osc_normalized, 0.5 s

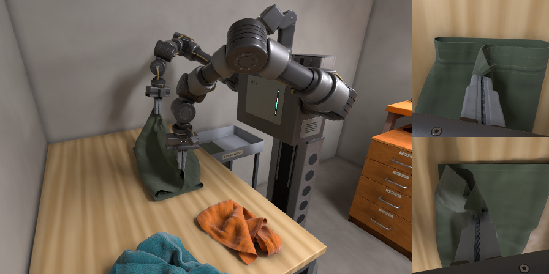R 467 -375 993, 13 4 -99, -97 -21 -14, 3. L 513 12 897, 6 -2 -100, 97 -22 6, 2. Base. Camera 794 695 1320, -45 -80 -39, -87 49 0

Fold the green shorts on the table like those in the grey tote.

[-0.299, -0.005, -0.310, 0.019, -0.051, 0.307, 0.96, -0.067, 0.008, -0.118, -0.025, -0.084, -0.317, 0.95, 0.000, 0.000, 0.000]
